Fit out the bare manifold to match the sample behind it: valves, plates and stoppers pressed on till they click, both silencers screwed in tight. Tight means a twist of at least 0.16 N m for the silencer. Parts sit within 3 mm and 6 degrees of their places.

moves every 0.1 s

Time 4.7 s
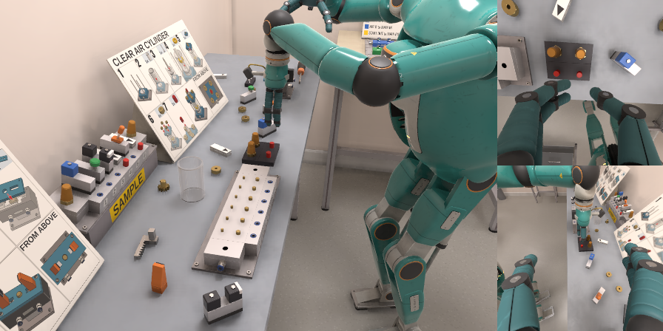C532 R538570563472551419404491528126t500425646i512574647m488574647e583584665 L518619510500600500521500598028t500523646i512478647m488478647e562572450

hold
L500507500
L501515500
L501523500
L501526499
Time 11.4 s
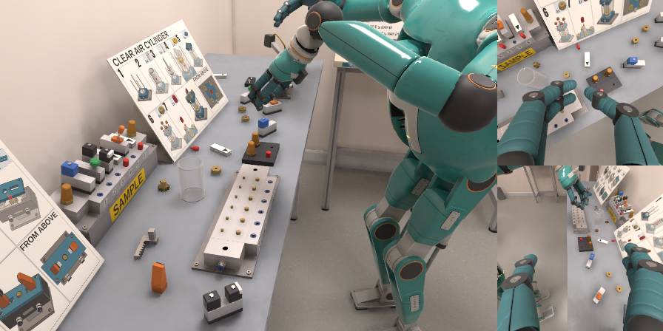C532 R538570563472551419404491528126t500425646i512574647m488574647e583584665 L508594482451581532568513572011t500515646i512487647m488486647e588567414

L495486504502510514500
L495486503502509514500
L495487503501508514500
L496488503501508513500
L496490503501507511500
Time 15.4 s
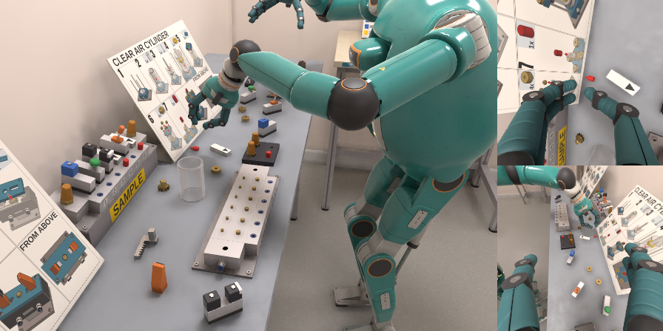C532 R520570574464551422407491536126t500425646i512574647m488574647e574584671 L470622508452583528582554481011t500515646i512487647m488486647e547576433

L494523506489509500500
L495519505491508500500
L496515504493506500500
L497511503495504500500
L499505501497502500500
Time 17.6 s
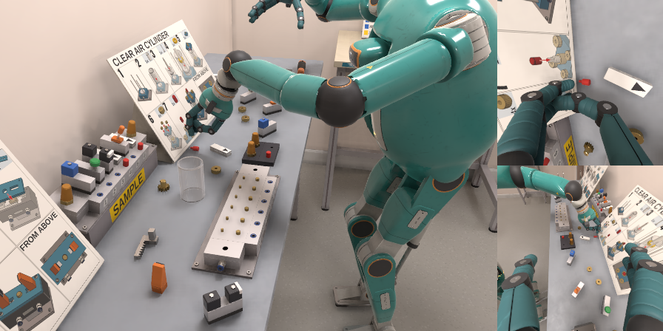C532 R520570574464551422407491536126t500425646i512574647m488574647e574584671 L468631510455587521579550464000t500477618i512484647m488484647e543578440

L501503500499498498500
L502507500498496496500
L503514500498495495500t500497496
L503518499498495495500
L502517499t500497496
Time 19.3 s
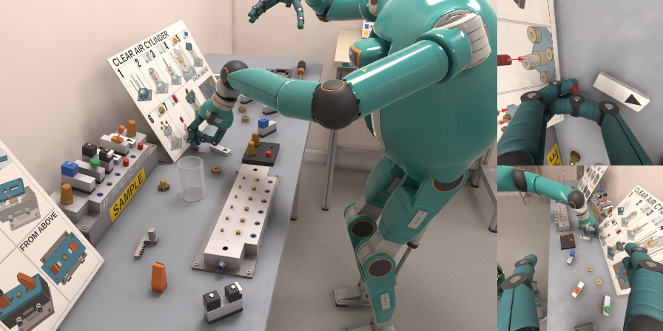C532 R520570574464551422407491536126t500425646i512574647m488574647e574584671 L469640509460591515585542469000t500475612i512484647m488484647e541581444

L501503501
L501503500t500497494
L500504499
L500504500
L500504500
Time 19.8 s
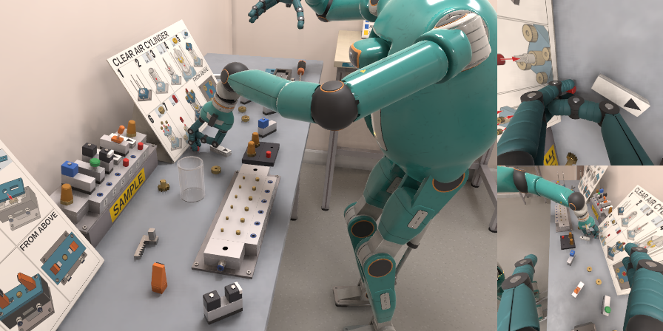C532 R520570574464551422407491536126t500425646i512574647m488574647e574584671 L470642510460591514586542470000t500474610i512484647m488484647e541582445

L500504500
L500505500
L500506499
L500507499
L500508499
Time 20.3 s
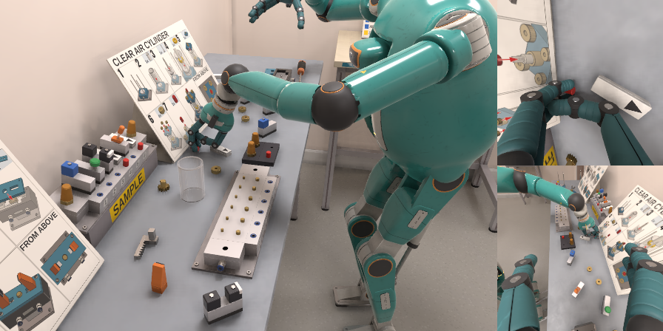C532 R520570574464551422407491536126t500425646i512574647m488574647e574584671 L469642510460590515585543470000t500474610i512484647m488484647e542582445

L500508500
L501509499499500499500
L501511499
L501512499
L501513499t500498495
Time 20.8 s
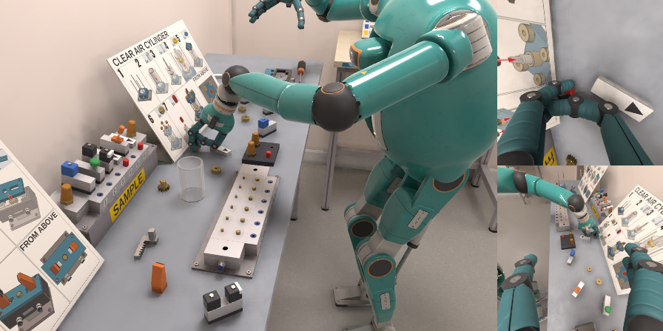C532 R520570574464551422407491536126t500425646i512574647m488574647e574584671 L469643510458590515585544470000t500474609i512484646m488484646e542583444

L501514499t500498496i500502500
hold
L501513499
L501511499m500502501
L501508499
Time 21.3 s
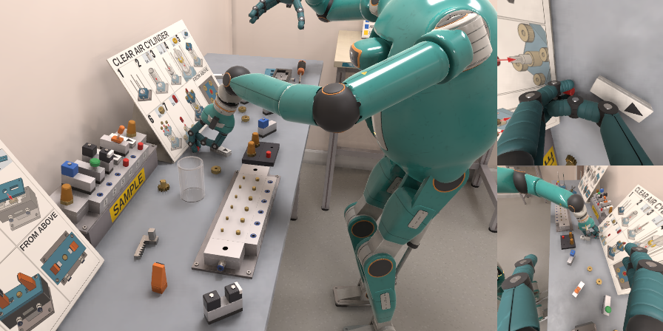C532 R520570574465551422407491536126t500425646i512574647m488574647e574584671 L469643510458590515585544471000t500474609i512483646m488483646e542583444

L500506499
L500504500
L500501500
L500500500
L500498500
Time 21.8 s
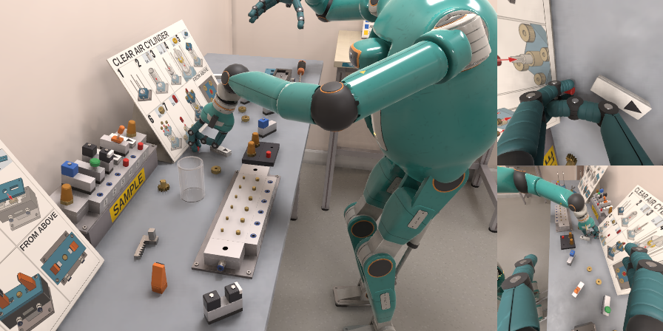C532 R520570574464551422407491536126t500425646i512574647m488574647e574584671 L470642510460590514585543470000t500473608i512483647m488483647e541582444

L500496500
L500494500i500502500
L500494500t500498496
L500495500
L500495500
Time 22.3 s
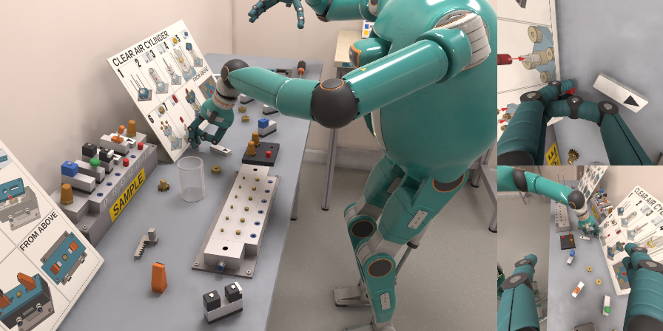C532 R520570574464551422407491536126t500425646i512574647m488574647e574584671 L470639510460591514586542470000t500473608i512483647m488483647e541580444

L500495500
L500497500
hold
hold
hold
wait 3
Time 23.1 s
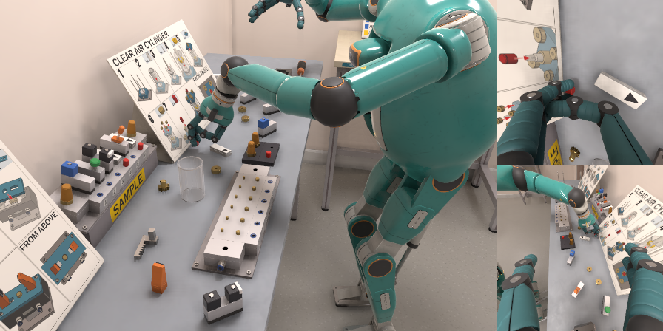C532 R520570574464551422407491536126t500425646i512574647m488574647e574584671 L469638509460591514586542470000t500473607i512483647m488483647e541580444

hold
hold
hold
L500501500
hold
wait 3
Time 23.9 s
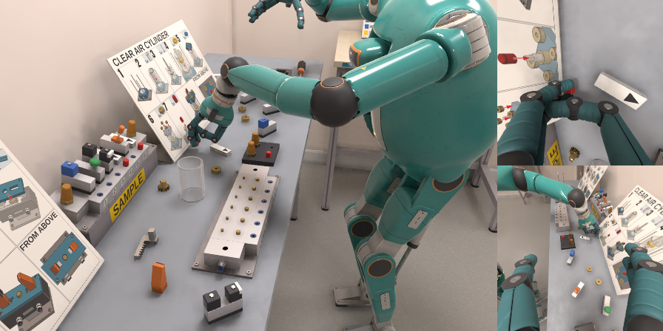C532 R520570574464551422407491536126t500425646i512574647m488574647e574584671 L469638509460591514586542470000t500473607i512483647m488483647e541580444

hold
hold
hold
hold
L500490500
L501478500501499500500
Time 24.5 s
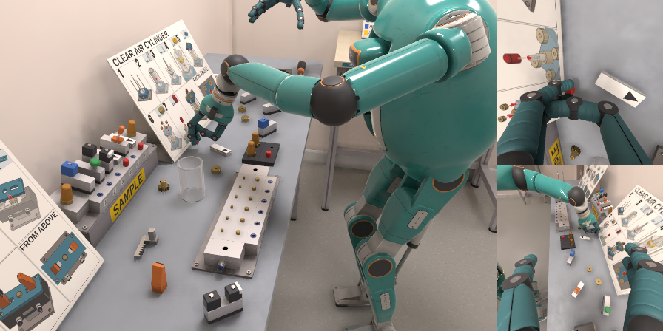C532 R520570574464551422407491536126t500425646i512574647m488574647e574584671 L469635510460591514586542470000t500473606i512483647m488483647e541579444

L502466498502497500500
L504460496504495500500
L505460493507491501500
L508468491510487500500
L509476490512485500500
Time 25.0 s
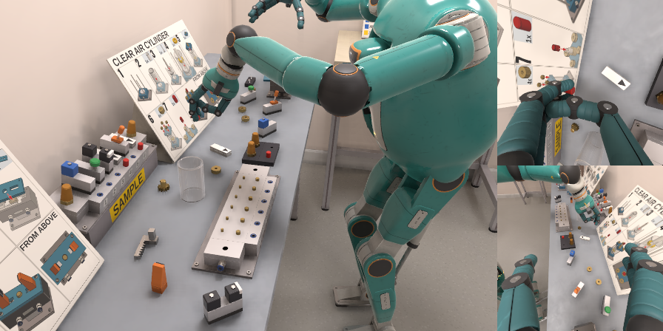C532 R520570574464551422407491536126t500425646i512574647m488574647e574584671 L472616506457588518589546490000t500473607i512483647m488483647e543571438

L509482490512485500500
L509487489512486500500
L509491490512486500500
L509493490512485499500
L509494490512486499500
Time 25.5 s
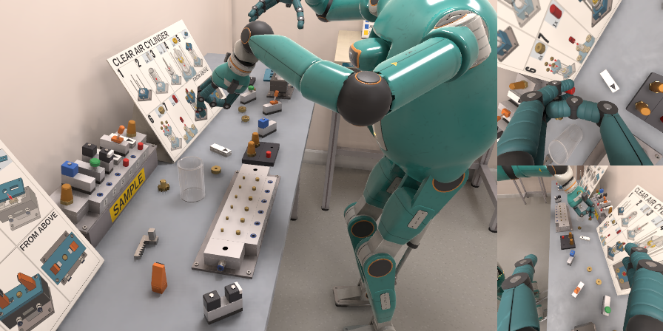C532 R520570574464551422407491536126t500425646i512574647m488574647e574584671 L477610501451583525586543525000t500473606i512483647m488483647e550571428

L509495489512486499500
L509496490513486499500e515508486
L509496490513486499500
L509498489512486498500
L508498490513487498500
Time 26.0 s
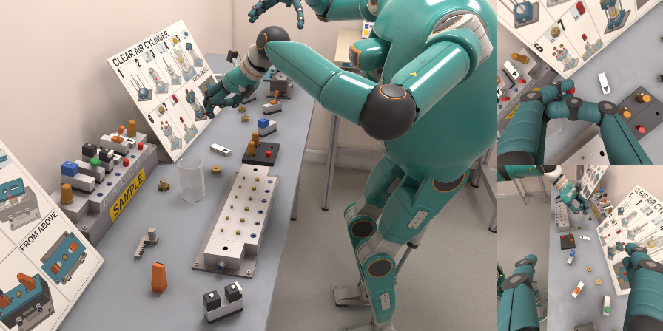C532 R520570574464551422407491536126t500425646i512574647m488574647e574584671 L482608495445578530577532556000t500473606i512483647m488483647e559574420

L509499490513487499500
L509499490513487498500
L509500490513487498500
L509500490513487498500
L510501490513487498500
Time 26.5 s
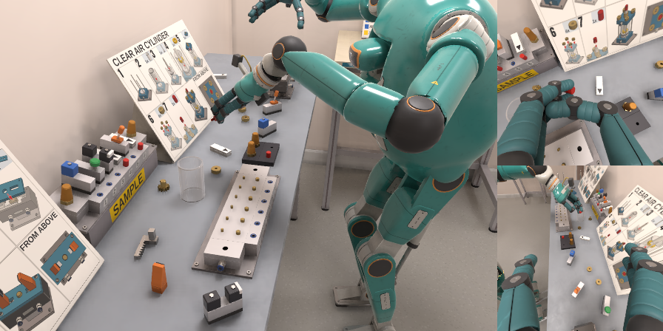C532 R520570574464551422407491536126t500425646i512574647m488574647e574584671 L487607490440572534560513579000t500473606i512483647m488483647e568576414

L509501489513487497500
L509501489513487497500
L509501490513487497500
L509502490514487497500
L510503490514488497500
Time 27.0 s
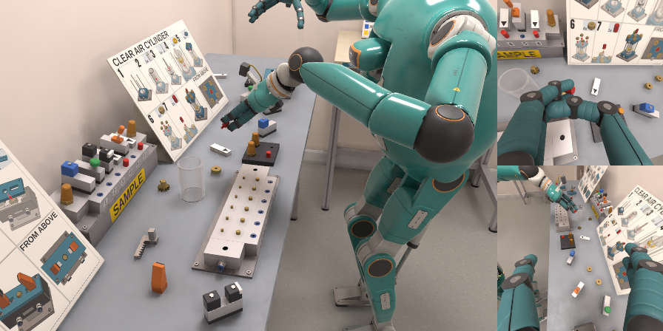C532 R520570574464551422407491536126t500425646i512574647m488574647e574584671 L492608484435567537539488591000t500473606i512483647m488483647e578578408

R500501499 L510503489514488497500
R498504492501501499500 L509503489514488497500
R496509483502501498500 L509503490514488497500
R493514474504502496500 L509503490514488497500
R491519467505503495500 L509504489514488497500
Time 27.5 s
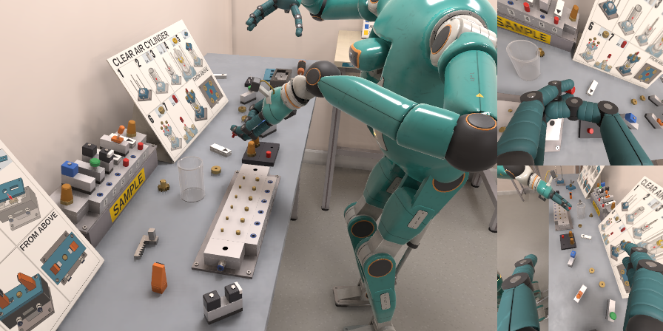C532 R518575566465556425408494538126t500425646i512574647m488574647e567582668 L497609479430561538517462591000t500473606i512483647m488483647e589580404

R490522462505504495500 L510505489514488497500
R490524458505504494500 L510504489514488497500
R489525457506504494500 L510504490514489497500
R489525457506505495500 L509505490514489497500
R489525457506505495500 L509506489515489496500
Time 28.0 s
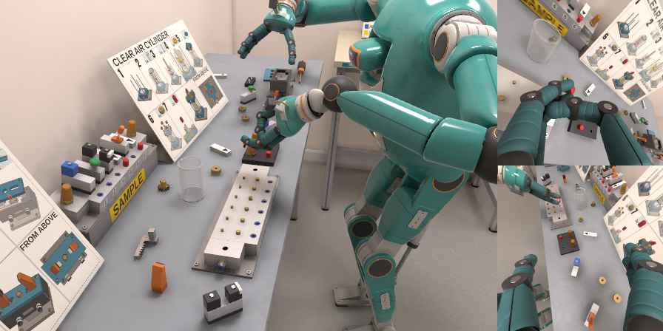C532 R512589543466567434411499545126t500425646i512574647m488574647e546583650 L502612473425555538495439579000t500473606i512483647m488483647e601584403

R489525457506505495500 L510506489515489496500
R489526457506505495500 L510506490514489497500
R489526457506505495500 L510506490515489497500
R489526457506505495500 L510506489515489497500
R489526457506505495500 L510507489515489497500
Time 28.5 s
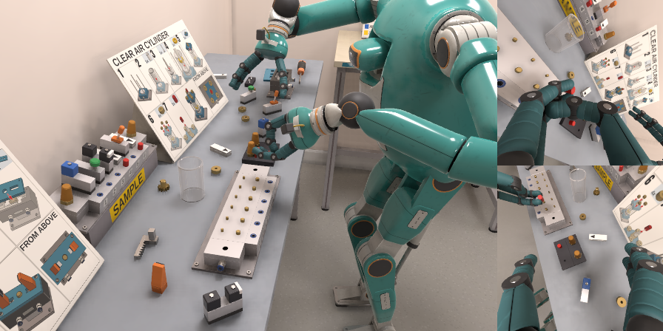C532 R506603519468577445415503553126t500425646i512574647m488574647e533586623 L507615467421549536476421556000t500473606i512483647m488483647e614593404

R489527457505505496500 L510508489515489497500
R489527459505505496500 L510509489515489497500
R489527461505505496500 L510509490514490497500
R490527463505505497500e499499458 L509509490514490497500
R492525469504504498500 L508510491513491498500
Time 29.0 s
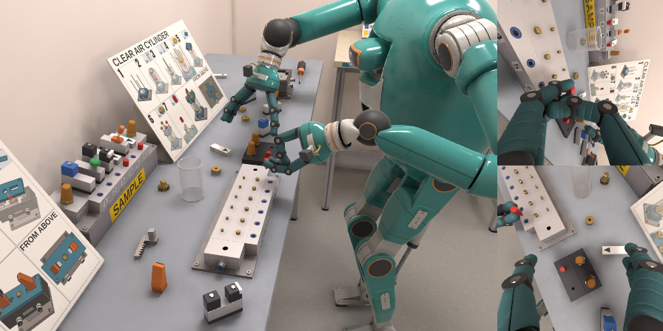C532 R501618498470585456420503561126t500425646i512574647m488574647e530588597 L512619461417544533463411526000t500473606i512483647m488483647e627604410

R493522477503503498500 L507511493510493499500
R496519486 L505512496507495499500
R498515492500501500500 L503512497504497499500e507503504
R499509497 L501508499502499499500e503500501
R499504499 L500503500
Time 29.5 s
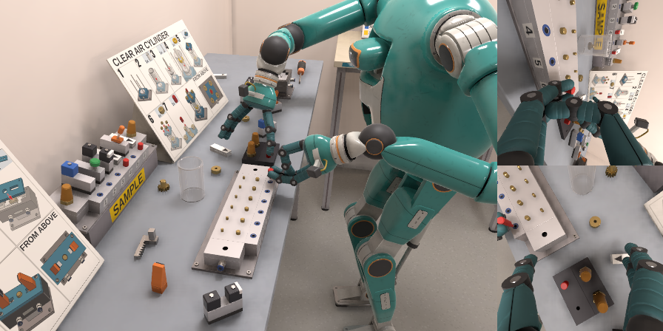C532 R499626492470586459422503563126t500425646i512574647m488574647e531589589 L514624460415543532460410515000t500473605i512483647m488483647e633608414

R500501500500500500500 L500501500
hold
hold
hold
hold
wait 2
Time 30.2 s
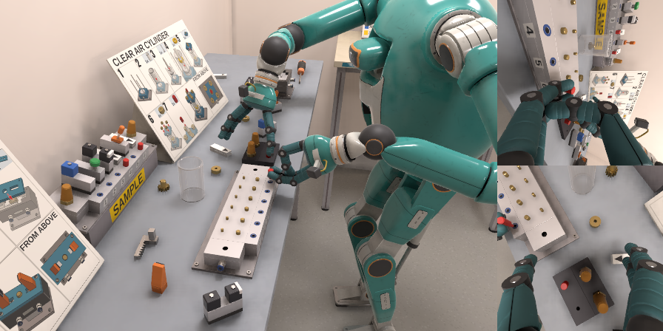C532 R499626492471586459422503563126t500425646i512574647m488574647e532589589 L514624459415543532460410515000t500473605i512483647m488483647e633609414

L500499500
hold
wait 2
L500501499
L500502498
L500503498
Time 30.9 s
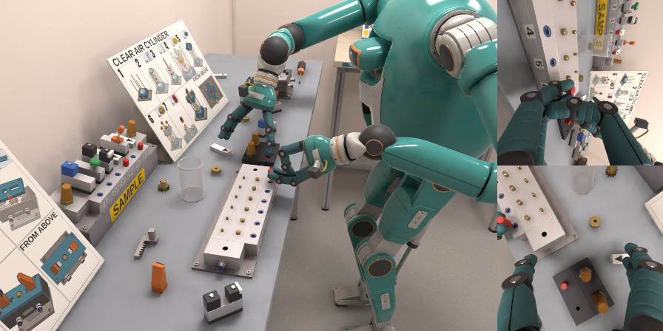C532 R499626492471586459422503563126t500425646i512574647m488574647e532589589 L514625459415543532460410515000t500473605i512483647m488483647e633608414

L500503498
hold
hold
L499500500
hold
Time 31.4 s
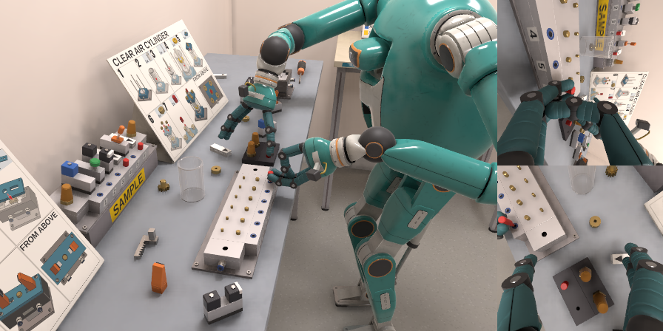C532 R499626492471586459422503563126t500425646i512574647m488574647e532589589 L514625459415543532460410515000t500473605i512483647m488483647e633608414

L500500500
hold
hold
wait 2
L500501500
hold
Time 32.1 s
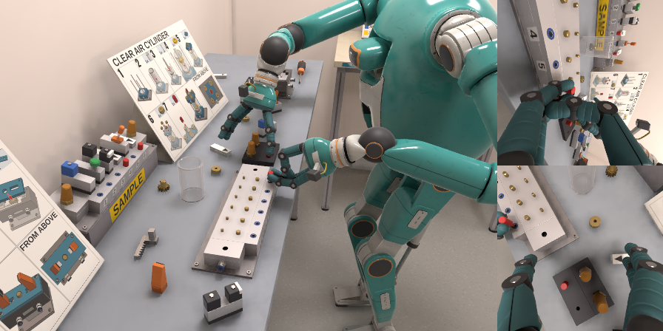C532 R499626492471586459422503563126t500425646i512574647m488574647e532589589 L514626459415543532460410515000t500473605i512483647m488483647e633608414

L500502500
hold
L500501500
L500501500
hold
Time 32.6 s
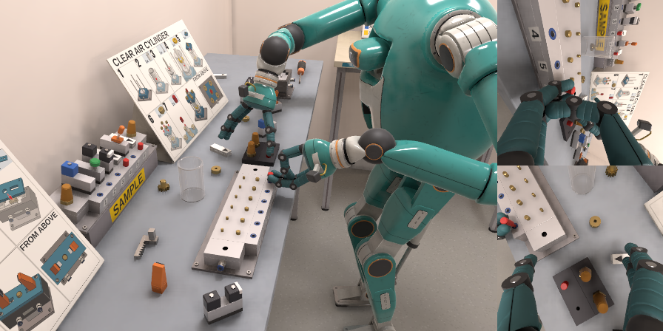C532 R499626492471586459422503563126t500425646i512574647m488574647e532589589 L514626459415543532460410515000t500473605i512483647m488483647e633608414

L500501500
L500501500
L500502500
hold
hold
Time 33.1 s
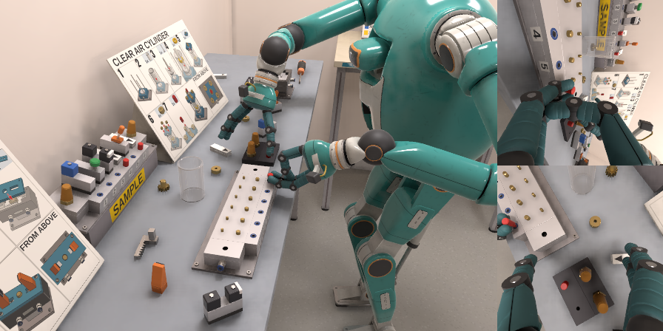C532 R499626492471586459422503563126t500425646i512574647m488574647e532589589 L514627459415543532460410515000t500473605i512483647m488483647e633609414

hold
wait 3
L500501501
hold
L500502500
hold
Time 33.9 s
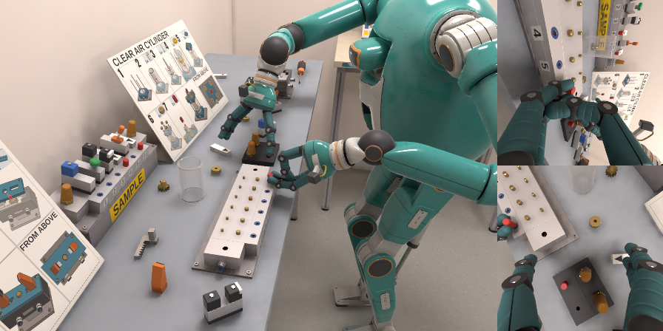C532 R499626492471586459422503563126t500425646i512574647m488574647e532589589 L514627459415543532460410515000t500473605i512483647m488483647e633609414

L500502500
hold
L500501500
hold
hold
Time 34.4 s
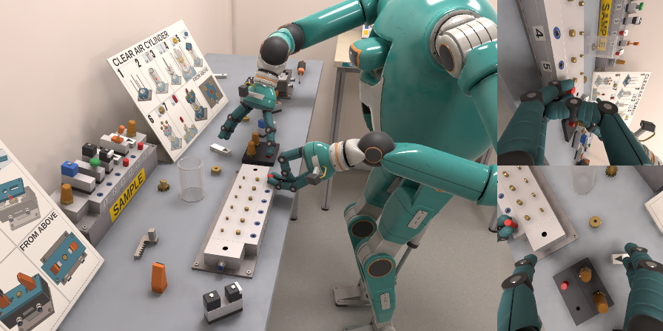C532 R499626492471586459422503563126t500425646i512574647m488574647e532589589 L514628459415543532460410515000t500472605i512483647m488483647e633609415

hold
L500501500
L501501500
hold
L501501499
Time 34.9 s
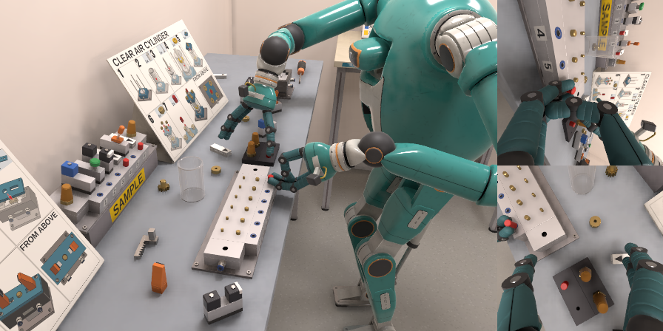C532 R499626492471586459422503563126t500425646i512574647m488574647e532589589 L514628459415543532460410515000t500473605i512484647m488484647e634609415

L502501499t500499500
L503501499
L504500499
L505499498
L499500500t500500499
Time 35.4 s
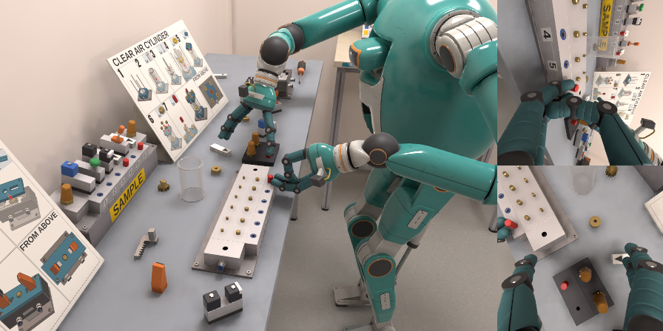C532 R499626492471586459422503563126t500425646i512574647m488574647e532589589 L516628458415543532460410515000t500473606i512484647m488484647e636608414

hold
hold
Lt500499500
hold
R500497501 L501498500t500521529i500499500m500499500
R500489503 L506490498t500543539m500499499
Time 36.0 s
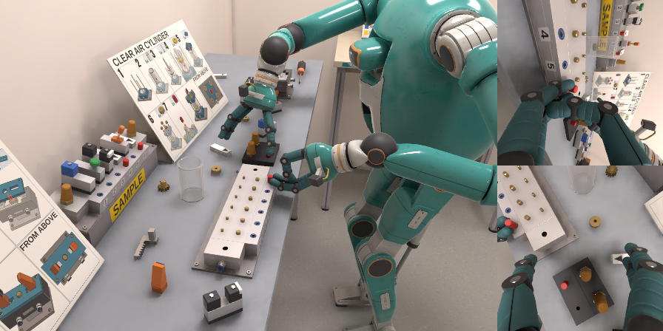C532 R499626492471586459422503563126t500425646i512574647m488574647e532589589 L515628458415543532460410515000t500475610i512484647m488484647e635609415

R500480508498500501500 L509482497499501499500t500539534
R501475520496501502500 L506478498494502498500t500527515
R501476533495501503500 L501481499489504496500
R501478543494501503500 L497487499486506495500
R501481548494501503500e504503553 L496493500485508494500e476465480
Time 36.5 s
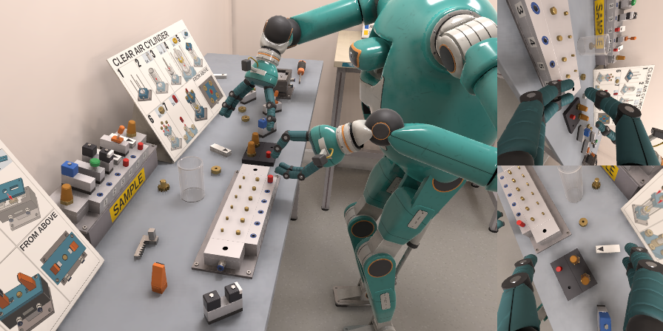C532 R499613505466582453423504563126t500425646i512574647m488574647e531589604 L518619457420551530457415530016t500516645i512483647m488483646e632598408

R501483550494501504500e509502556 L497497500485508493500t500502500
R502484551494501504500e514503555 L497498499484509493500
R502486552494501503500e518503554 L497499499485509493500
R501488552495502503500e522501553 L497500499485510493500
R501488552495502503500e525498552 L497501500486510492500
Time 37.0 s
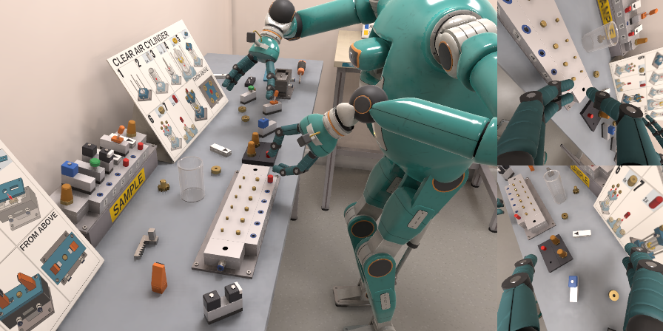C532 R499605533459573446424506565126t500425646i512574647m488574647e539590634 L516619457432569526455434560018t500518645i512483647m488483646e618579400

R501487551496501503500 L497500500486511492500
R501490552496501502500 L497501499487511492500
R501489552496502503500 L497500498487511492500
R501490552497502502500 L498502499488512492500
R501490552498502502500 L497502500488513492500
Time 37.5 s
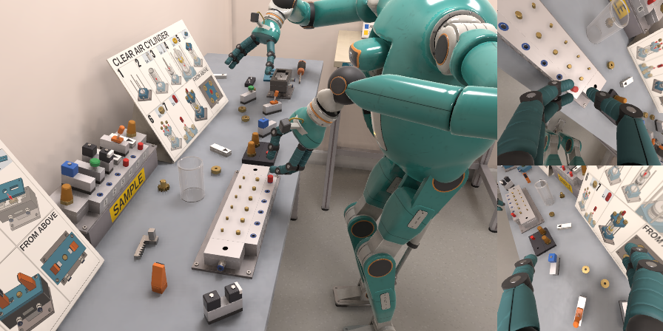C532 R500599562453567442426507567126t500425646i512574647m488574647e557586660 L515620456449583519462457582018t500518645i512483647m488483646e605566400

R500490552499502502500 L497502499489513491500
R500491552499502502500 L497502499490513491500
R500491552499502502500 L497502500490513491500
R501491553499502502500 L497503500490513491500
R500491553500502502500 L497503500491514491500
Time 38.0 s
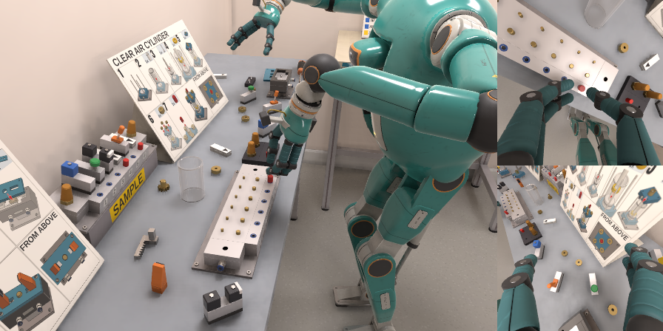C532 R500593590448563442428505569126t500425646i512574647m488574647e581574676 L514621456467594513479480596018t500518645i512483647m488483646e592570402

R500491552501503501500e538483513 L497503500491514491500
R500491551502503501500e533492509 L496503499492514490500
R500492549502503501500 L496503499493514490500
R500494545502502500500 L497504500494514490500
R500494539502502500500 L497503500494513491500
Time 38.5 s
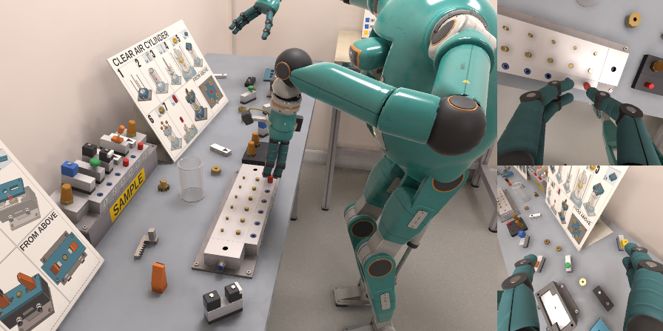C532 R500589618445563446431502573126t500425646i512574647m488574647e598571681 L513623455487599506504495600018t500518645i512483647m488483646e580574407

R500495531502502500500 L497503500495512492500
R500497522 L498502499496510493500
R500499511501501500500 L499501499497507495500
R500500503 L499501500498504496500
L499501500499502498500
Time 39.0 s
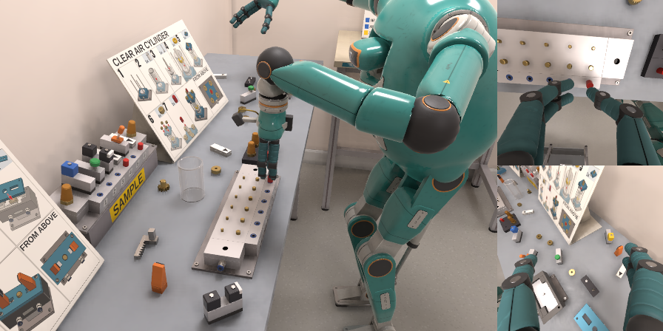C532 R500587628443564449433500574126t500425646i512574647m488574647e601572681 L512624455499600500520500598018t500518645i512483647m488483646e572575411

hold
hold
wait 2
L500501500
L500503500
L500505500
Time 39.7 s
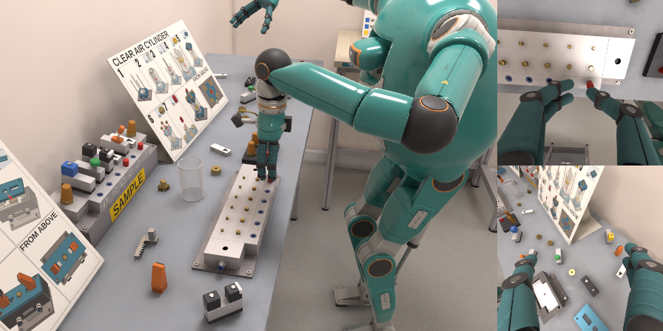C532 R500587628443564449433500574126t500425646i512574647m488574647e601572681 L512625455500600500521500598018t500518645i512483647m488483646e572575411

L500506500
L500506500
L500506500
L500506500
L500505500
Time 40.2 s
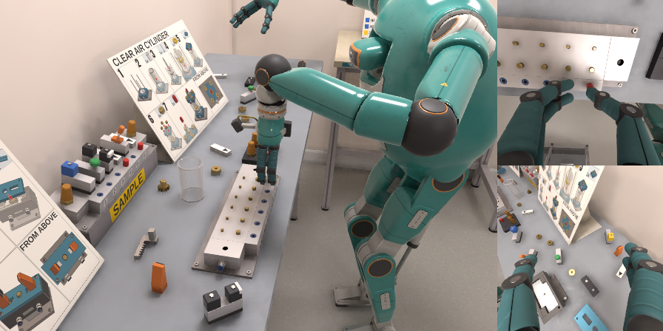C532 R501587628443564449433500574126t500425646i512574647m488574647e601572681 L512628455500600500521500598018t500517644i512483647m488483646e572577411

L500506500t500501501
L500508499
L499509499t500502502
L499510499
Lt500503503
L499509498t500504503
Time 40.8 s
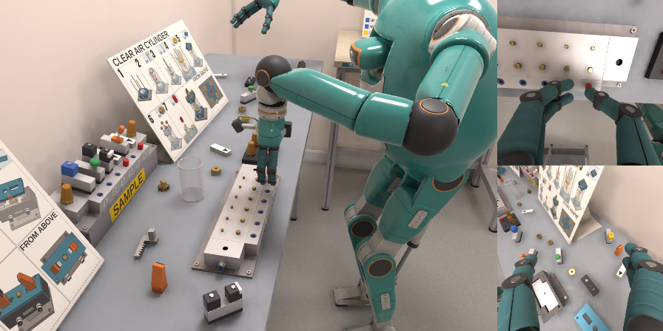C532 R501587628443564449433500574126t500425646i512574647m488574647e601572681 L512628456500600501521499598015t500515644i512483647m488483646e573577411

L499507498
L499504498t500506503
L499502498499500500500t500506503
L500502499t500506503
L500502500
hold
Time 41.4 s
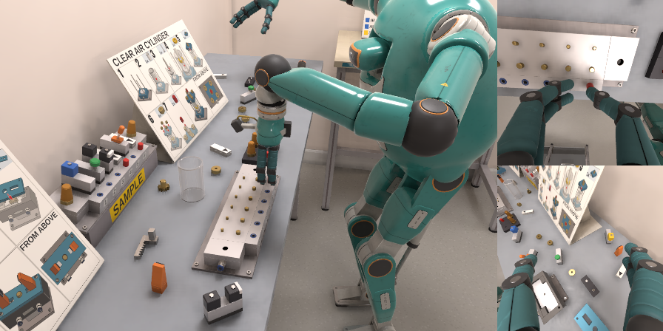C532 R501587628443564449433500574126t500425646i512574647m488574647e601572681 L512628455500600501521500598018t500518646i512483647m488483646e573577411

Lt500505502
hold
L500497503t500511501i500495499m500495500
L501487507t500512501
L501480518500500500500t500506500i500496500
L502481531t500498498
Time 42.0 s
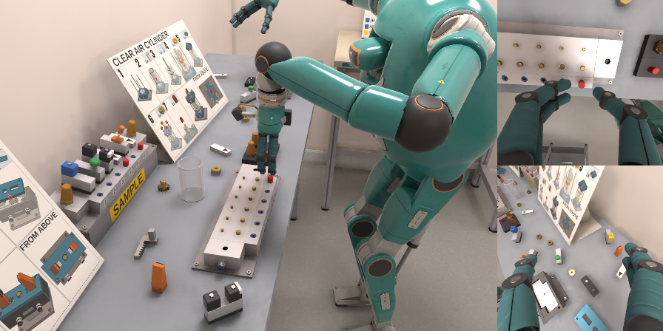C532 R500587628443564449433500574126t500425646i512574647m488574647e601572681 L512622460500600501521500598033t500528647i512478647m488478646e570575412

L504486543t500495498e476495515
L503490550t500496499e471489519
L503495553500501500500e470491523
L504499552e470498526
L503503546e474497524
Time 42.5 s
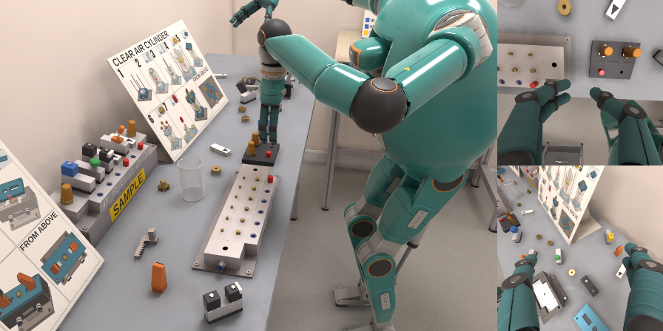C532 R500587628443565449433500574126t500425646i512574647m488574647e601572681 L514618487500600500522500598028t500523646i512478647m488478646e555572423

L503509538e479500522
L502511526
L501515514
L500512505
L500506501
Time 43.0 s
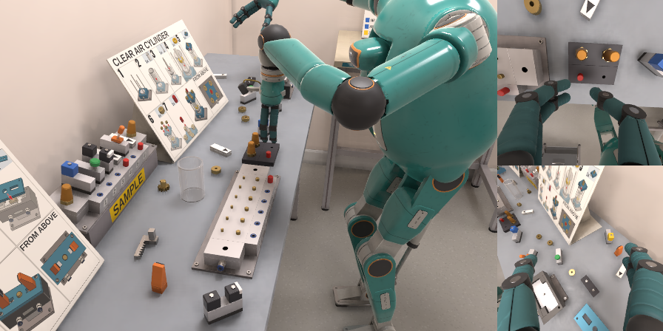C532 R500587628443564449433500574126t500425646i512574647m488574647e601572681 L515624497500600500522500598028t500523646i512478647m488478646e549574431

L500502501
hold
hold
L500502500
L501509500
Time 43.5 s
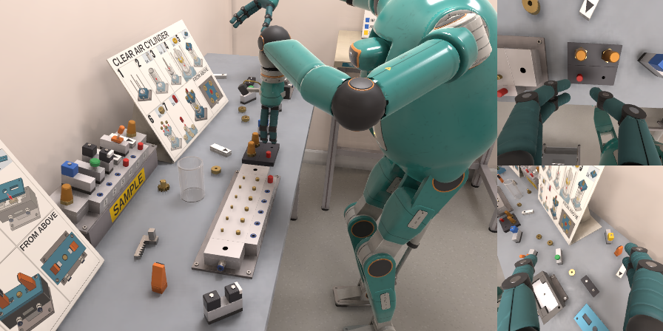C532 R500587628443564449433500574126t500425646i512574647m488574647e601572681 L515625497500600500522500598028t500523646i512478647m488478646e549575431

L502516501
L501521501
L500523501
L500519500
L500511499
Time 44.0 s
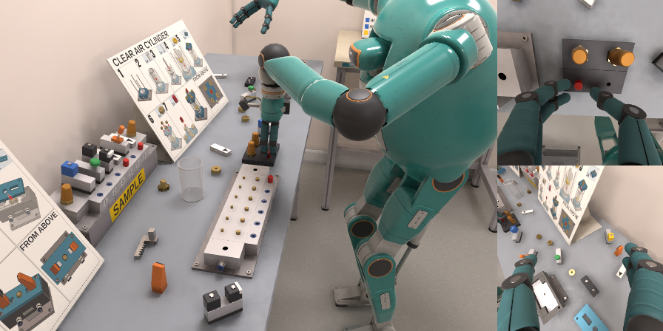C532 R500587628443564449433500574126t500425646i512574647m488574647e601572681 L515635497500600500522500598028t500523646i512478647m488478646e550580431

L500506500
hold
hold
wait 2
L500502499499499500500t500495500i500506500m500505500
L500503499
